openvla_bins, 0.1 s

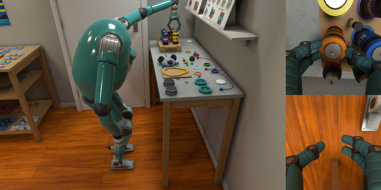R -153 457 1442, 3 86 50, -4 -50 86, 30, tips 0 -24 145, 12 23 147, -12 23 147. L 285 -594 1858, 8 85 52, -100 8 2, 40, tips 0 30 144, 12 -28 146, -12 -27 146. Base. Camera 1435, -4 -86 -51

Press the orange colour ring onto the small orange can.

128 128 128 128 128 128 59 128 128 128 128 128 128 128 128 128 128 129 128 128 128 128 52 128 128 128 128 128 128 128 128 128 128 128 128
